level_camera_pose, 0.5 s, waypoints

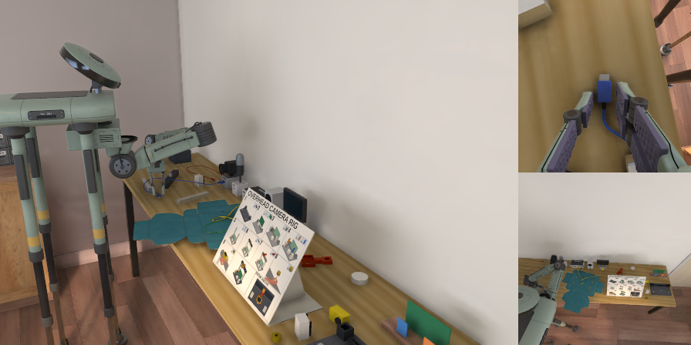R -492 771 2081, 10 93 -35, -96 0 -27, 30. Base. Camera 796, 0 31 95, 100 0 0
R377693770510593465404500473030 B500500500

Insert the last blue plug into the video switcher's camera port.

R377693770510593465404500473000
